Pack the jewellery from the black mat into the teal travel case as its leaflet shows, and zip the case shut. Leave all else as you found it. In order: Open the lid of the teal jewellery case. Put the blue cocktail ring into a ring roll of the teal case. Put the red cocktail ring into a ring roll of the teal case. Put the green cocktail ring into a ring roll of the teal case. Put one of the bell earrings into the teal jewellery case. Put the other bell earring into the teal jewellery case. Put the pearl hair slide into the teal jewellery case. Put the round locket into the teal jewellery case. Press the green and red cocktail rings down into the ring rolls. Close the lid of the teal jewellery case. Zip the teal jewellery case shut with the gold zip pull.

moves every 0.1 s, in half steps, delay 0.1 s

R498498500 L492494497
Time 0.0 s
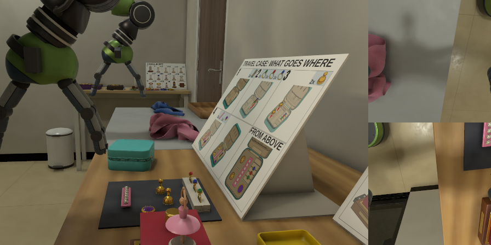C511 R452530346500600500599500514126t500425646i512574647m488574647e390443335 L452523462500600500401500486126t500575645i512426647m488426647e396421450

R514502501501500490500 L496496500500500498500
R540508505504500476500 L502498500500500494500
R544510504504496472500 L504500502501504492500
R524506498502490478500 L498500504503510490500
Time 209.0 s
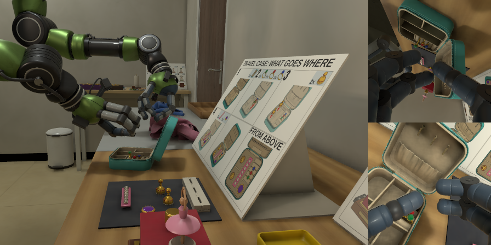C511 R474540406589545513539442429012t500485629i512514630m488514630e356479353 L481535435483568429593536512005t500512645i512482647m488498643e389479470

R488494498461456479500
R488494498461456479500
R490496497461456481500
R490496497461456481500
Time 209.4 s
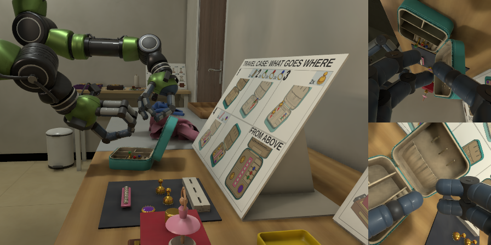C511 R472539406589539525546425452012t500485629i512514630m488514630e354478353 L481535435483568429593536512005t500512645i512482647m488498643e389479470

R490494497461456481500
R488494498461454483500
R490494497461454483500
R490494497460454485500
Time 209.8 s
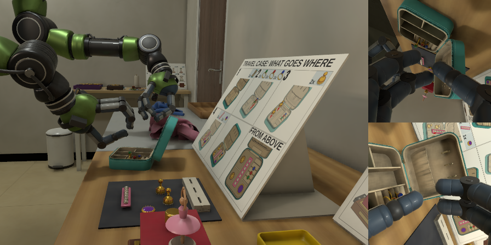C511 R471538406584537540546412484012t500485629i512514630m488514630e353478354 L481535435483568429593536512005t500512645i512482647m488498643e389479470

R490492497460456485500
R490492497460456485500
R490492497460454487500
R490492499460454489500
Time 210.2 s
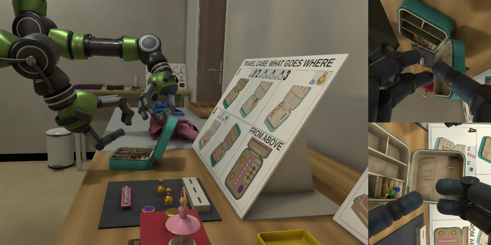C511 R469537406575541552537409518012t500485629i512514630m488514630e353478354 L481535435483568429593535512005t500512645i512482647m488498643e389479470

R490492499460454489500
R490492499459456491500
R490492499459456491500
R490490499459456493500
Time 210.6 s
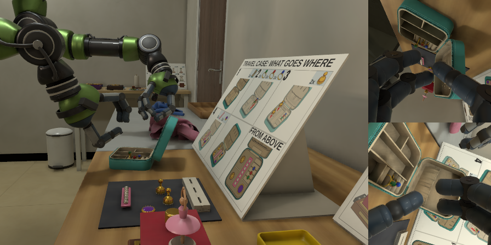C511 R467536406560552561521417551012t500485629i512514630m488514630e356479355 L481535435483568429593535512005t500512645i512482647m488498643e389479470

R490492499457454496500
R490490501457454496500
R490490501457456498500
R490490501456456500500
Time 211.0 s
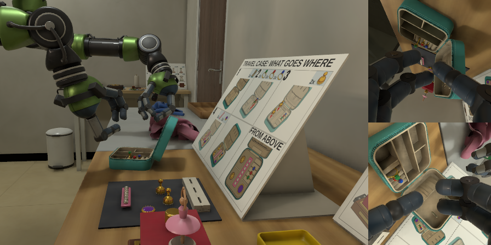C511 R465535406546565560504430572012t500485629i512514630m488514630e358479355 L481535435483568429593535512005t500512645i512482647m488498643e389479470

R490490501456458502500
R490490503454458502500
R488490504454458504500
R488490504454458506500
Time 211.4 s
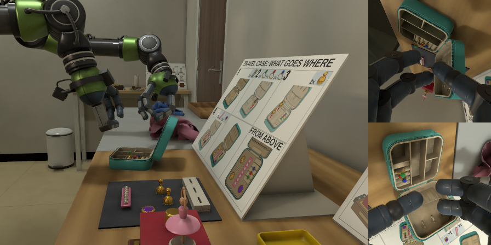C511 R463534406529582549482455587012t500485629i512514630m488514630e365480357 L481535435483568429593535512005t500512645i512482647m488498643e389479470

R488490504455460508500
R488490504453462510500
R486490504451464513500
R487490506451464515500
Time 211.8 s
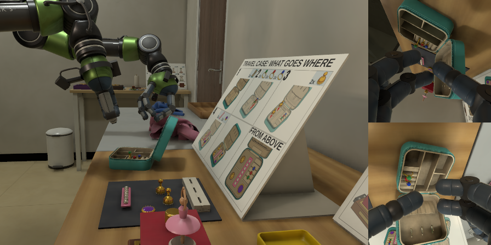C511 R461533406517593532465475590012t500485629i512514630m488514630e370480360 L481535435483568429593535512005t500512645i512482647m488498643e389479470

R489492506454466516500
R488492504458470516500
R490494503467478512500
R492494501477486507500
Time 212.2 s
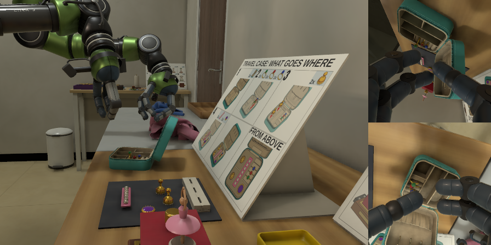C511 R459532406502600506447496585012t500485629i512514630m488514630e379479366 L481535435483568429593536512005t500512645i512482647m488498643e389479470

R494496501488492504500
hold
hold
L498498498
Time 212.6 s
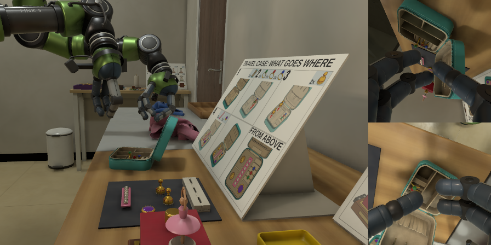C511 R458532406501600500445500583012t500485629i512514630m488514630e380479367 L481535435483568429593535512005t500512645i512482647m488498643e389479470

R500500498500500500500
hold
Rt500497503i500502503m500503503
Rt500484513i500515512m500515512
Rt500463518i500536518m500536518
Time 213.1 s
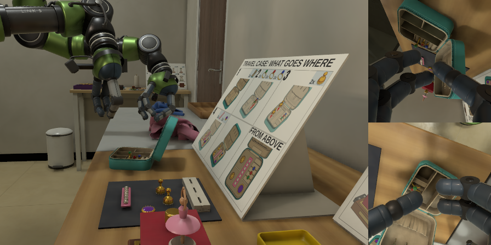C511 R458532406500600500445500583015t500484631i512515632m488516632e380479368 L481535435483568429593536512005t500512645i512482647m488498643e388479470

Rt500449514i500549514m500549514
Rt500456505i500545505m500545505
hold
Rt500488497i500514497m500514497
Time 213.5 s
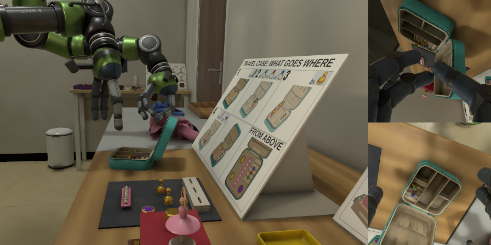C511 R458532406500600500445500583122t500430647i512569648m488569648e380479368 L481535435483568429593536512005t500512645i512482647m488498643e388479470

Rm500505499
hold
Rt500505500i500495501m500496501
Rt500519504i500481505m500482505
Rt500529506i500480505m500480505
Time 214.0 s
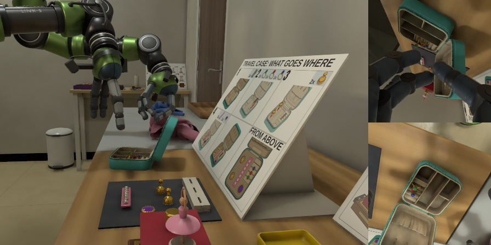C511 R458532406500600500445500583126t500428646i512571647m488572647e380479368 L481535435483568429593536512005t500512645i512482647m488498643e388479470

Rt500529504i500480504m500480504
Rt500529501i500480502m500480502
Rt500528498i500480501m500480501
Rt500528496i500480500m500480500
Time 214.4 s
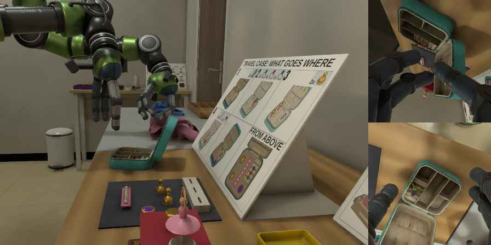C511 R458532406500600500445500583067t500463650i512547652m488547652e380479368 L481535435483568429593536512005t500512645i512482647m488498643e388479470

Rt500521496i500480499m500480499
Rt500512496i500481497m500480497
Rt500505498i500481496m500481496
Ri500486496m500486496
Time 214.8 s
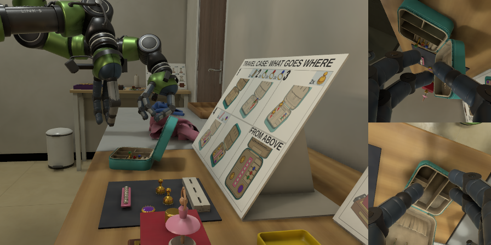C511 R458532406500600500445500583020t500487646i512523651m488524651e380479368 L481535435483568429593536512005t500512645i512482647m488498643e388479470

Ri500491497m500490497
Ri500495498m500495498
hold
R498500500t500497500i500502499m500502499
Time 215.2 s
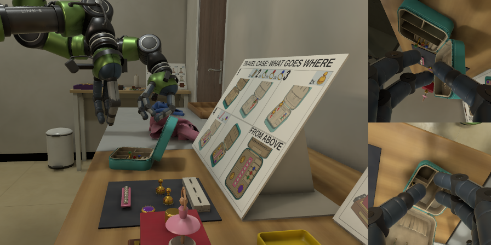C511 R458532406500600500445500583007t500487646i512512647m488512647e380479368 L481535435483568429593536512005t500512645i512482647m488498643e388479470

R506508501i500503500
R519518504
R535534507
R546546510
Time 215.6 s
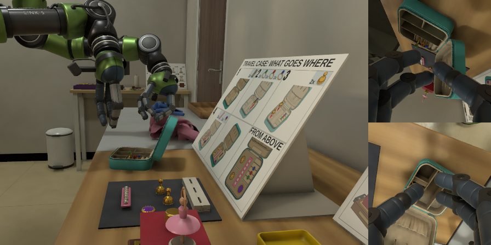C511 R460534407500600500445500583012t500485646i512514647m488514646e381479368 L481535435483568429593535512005t500512645i512482647m488498643e388479470

R544552510
R537550507
R523538503
R508526501
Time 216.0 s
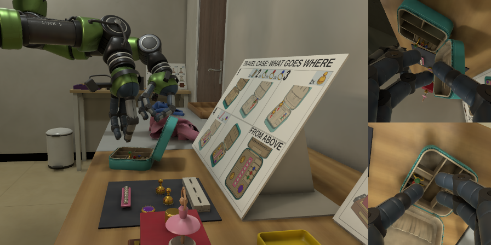C511 R468543408500600500445500583012t500485646i512514647m488514646e388477373 L481535435483568429593536512005t500512645i512482647m488498643e388479470

R500512500
hold
hold
hold
R500504500
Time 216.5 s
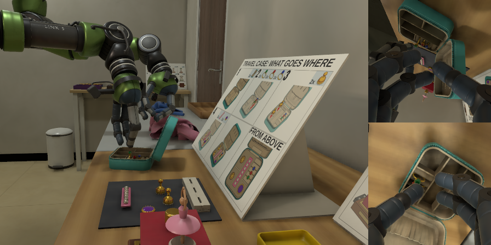C511 R469545408500600500445500583012t500485646i512514647m488514646e389477373 L481535435483568429593535512005t500512645i512482647m488498643e388479470

R500506500
R498510500
R498510500
R498512498
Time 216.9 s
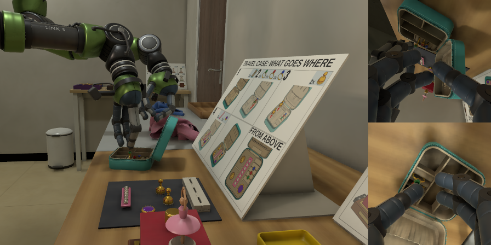C511 R469546408500600500445500583012t500485646i512514647m488514646e389477373 L481535435483568429593536512005t500512645i512482647m488498643e388479470

R498510498
R498510498
R498510500
R498508500
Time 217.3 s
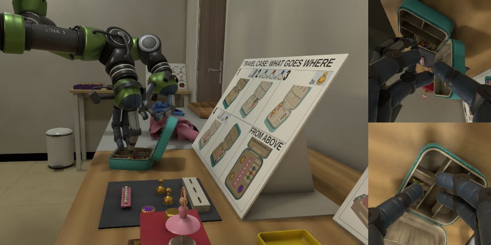C511 R469548408500600500445500583012t500485646i512514647m488514646e389477374 L481535435483568429593535512005t500512645i512482647m488498643e388479470

R498508498
R498506498
R498506498
hold
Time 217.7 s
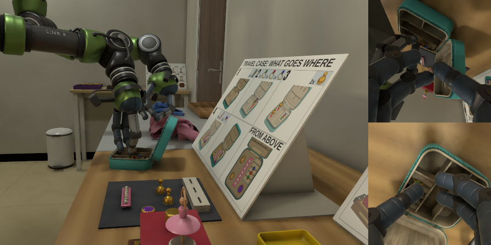C511 R469550409501600500445500583012t500485645i512514647m488514646e390477374 L481535435483568429593535512005t500512645i512482647m488498643e388479470

R498506498
hold
Rt500498501
hold
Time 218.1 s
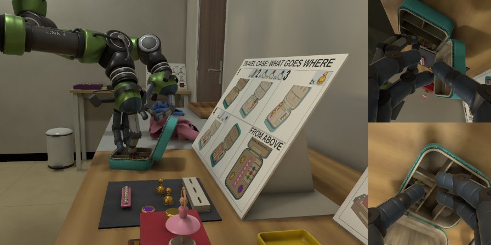C511 R469550409501600500445500583011t500486645i512514647m488514646e390477374 L481535435483568429593535512005t500512645i512482647m488498643e389479470

Rt500497501
hold
hold
Rt500496502
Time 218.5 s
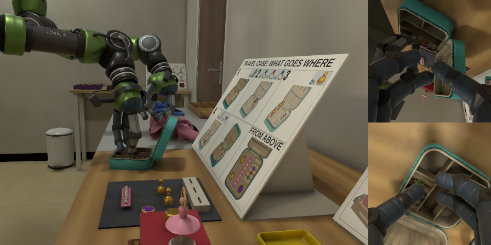C511 R469550409501600500445500583011t500486645i512514647m488514646e390477374 L481535435483568429593535512005t500512645i512482647m488498643e389479470

hold
hold
hold
hold
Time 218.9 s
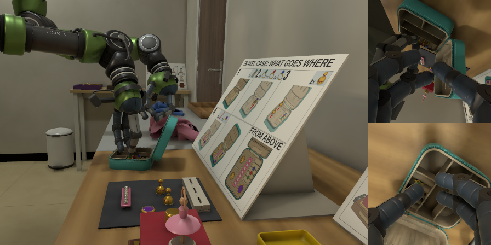C511 R469550409501600500445500583012t500485645i512514647m488514646e390477374 L481535435483568429593535512005t500512645i512482647m488498643e389479470

hold
hold
Rt500496502
hold
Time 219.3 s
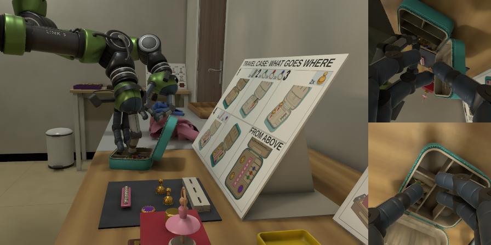C511 R469550409501600500445500583012t500485645i512514647m488514646e390477374 L481535435483568429593535512005t500512645i512482647m488498643e389479470

hold
Rt500497501
Rt500499500
hold
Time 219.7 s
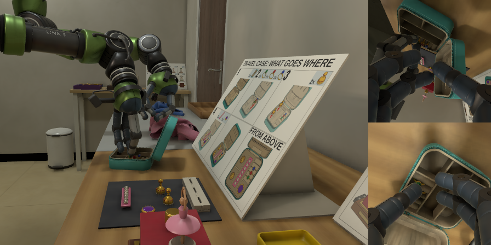C511 R469550409501600500445500583014t500483646i512514647m488514646e390477374 L481535435483568429593535512005t500512645i512482647m488498643e389479470

Rt500499500
R498498498t500496500i500504500m500504500 L500498502502500500500
R498488498t500495500 L505496509508502499500
R499474494i500503500 L517494522516504498500
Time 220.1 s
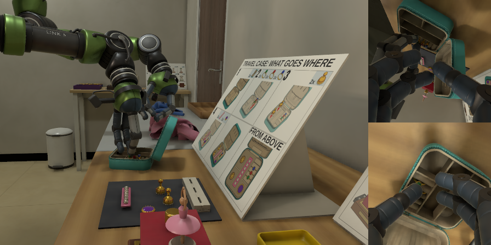C511 R469550408501600500445500583017t500482646i512516647m488516646e390477374 L481535436483569429593535512005t500512645i512482647m488498643e389479470

R508460483502498500500t500499500 L533492538530506496500
R518456465504496499500t500501500 L551488548540506497500
R533460441506492497500t500502500 L569486545550508497500
R546470421508490497500 L585484535552508497500
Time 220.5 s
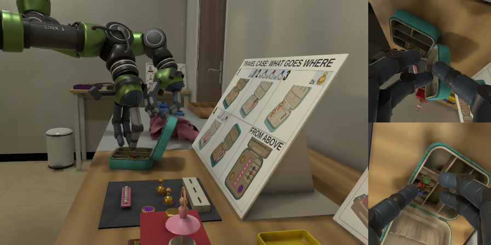C511 R470545406501600501444499583021t500479646i512518647m488518646e389477372 L486534441482578440594532514005t500512645i512482647m488498643e393479470

R556482402510488497500 L595484520552510497500
R560490393510486497500 L590484506546508498500
R562494389511486494500 L572486498536506497500
R564494389511486494500 L548490496524504497500
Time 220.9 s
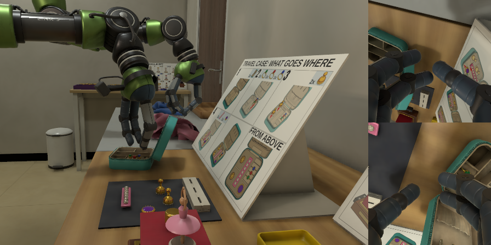C511 R479541391502600507438496578020t500481646i512518647m488518646e388478367 L502532447481592467595526518005t500512645i512482647m488498643e409475468

R562494389511486494500
R559496395509486495500
R551500411507488495500
R541506430505492495500
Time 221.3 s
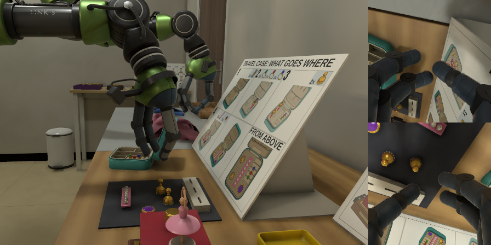C511 R491540370503599515431491572020t500481646i512518647m488518646e392477362 L508531446482596477596523519005t500512645i512482647m488498643e415472465

R526506454
R513508474502498498500
R505504489
L498498500
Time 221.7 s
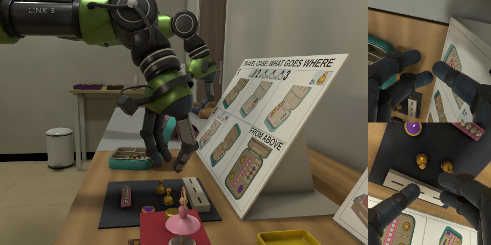C511 R496542363504598517429491569020t500481646i512518647m488518646e395477361 L508531446482596477596523519005t500512645i512482647m488498643e415472465

hold
hold
hold
hold
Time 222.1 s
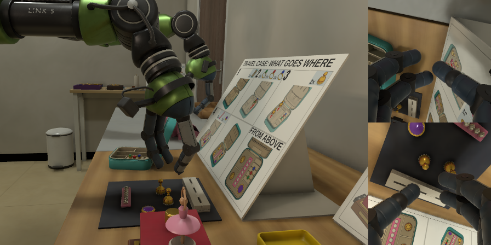C511 R496542362504598517428491569020t500481646i512518647m488518646e395477361 L508531446482596477596523519005t500512645i512482647m488498643e415472465

hold
hold
hold
hold
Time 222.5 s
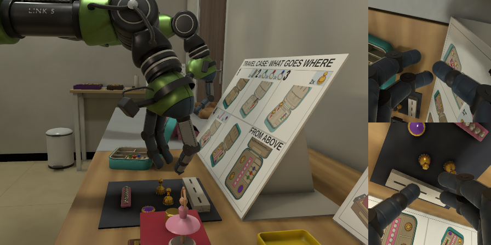C511 R496542362504598517429491569020t500481646i512518647m488518646e395477361 L508531446482596477596523519005t500512645i512482647m488498643e415472465

hold
hold
hold
hold
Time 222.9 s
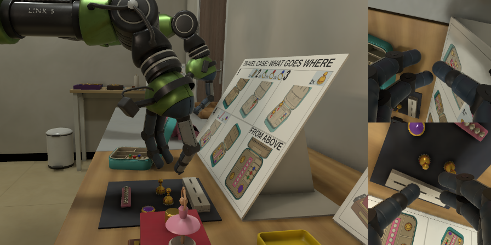C511 R496542362504598517429491569020t500481646i512518647m488518646e395477361 L508531446482596477596523519005t500512645i512482647m488498643e415472465

hold
hold
hold
hold
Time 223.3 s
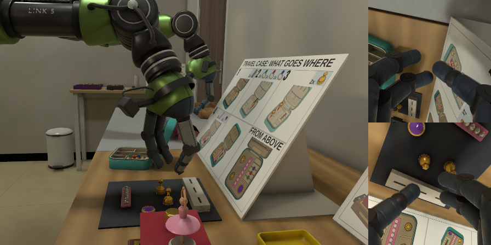C511 R496542362504598517429491569020t500481646i512518647m488518646e395477361 L508531446482596477596523519005t500512645i512482647m488498643e415472465

hold
hold
hold
hold
